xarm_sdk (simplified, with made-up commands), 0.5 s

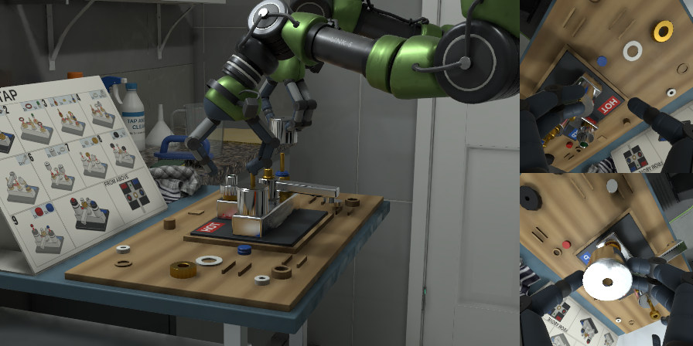R 481 -92 181, 1 0 -100, -84 54 -1, 46, tips 0 -31 132, 12 31 134, -12 31 133. L 489 129 139, 1 -1 -100, 79 62 0, 49, tips 0 34 132, 12 -32 133, -12 -32 133. Base. Camera 52 1174 379, 34 -92 -21, -94 -35 0
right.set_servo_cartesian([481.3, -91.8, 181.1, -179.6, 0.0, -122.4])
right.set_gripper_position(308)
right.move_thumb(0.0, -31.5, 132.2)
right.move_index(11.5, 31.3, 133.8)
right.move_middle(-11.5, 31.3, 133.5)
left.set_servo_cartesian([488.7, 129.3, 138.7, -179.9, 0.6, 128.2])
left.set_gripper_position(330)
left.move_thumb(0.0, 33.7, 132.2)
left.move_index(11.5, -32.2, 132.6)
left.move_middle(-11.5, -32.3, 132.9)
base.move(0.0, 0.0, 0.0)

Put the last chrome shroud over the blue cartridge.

right.set_servo_cartesian([480.2, -78.3, 138.3, -180.0, 0.2, -118.3])
right.set_gripper_position(209)
right.move_thumb(0.0, -28.6, 131.2)
right.move_index(11.5, 29.2, 133.8)
right.move_middle(-11.5, 29.1, 133.6)
left.set_servo_cartesian([500.9, 192.8, 47.0, -180.0, -0.1, 140.0])
left.set_gripper_position(327)
left.move_thumb(0.0, 32.7, 130.9)
left.move_index(11.5, -31.8, 132.3)
left.move_middle(-11.5, -32.1, 132.6)
base.move(-0.1, 0.1, 0.0)
